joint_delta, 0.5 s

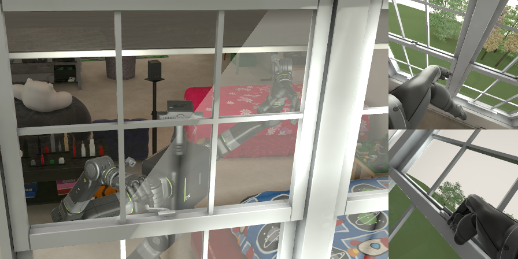R joints 98 116 -38 109 99 -62 9, 256 -544 1436, 73 -11 -67, 67 -10 74, 0, tips 21 42 81, 19 36 120, 6 44 74, -10 40 66, -22 38 60. L joints 130 28 -58 67 -69 90 -113, 383 56 1569, -17 -73 -67, -98 20 3, 96, tips 15 12 123, 21 -106 124, 4 -106 125, -13 -107 122, -28 -104 102. Torso joints 356. Camera 983 -1542 2209, -47 79 -39, 85 52 3

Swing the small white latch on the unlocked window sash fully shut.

R508532563510542442501500t500502499i495522507m500500500r500500501l500500500 L500501501502501500501500
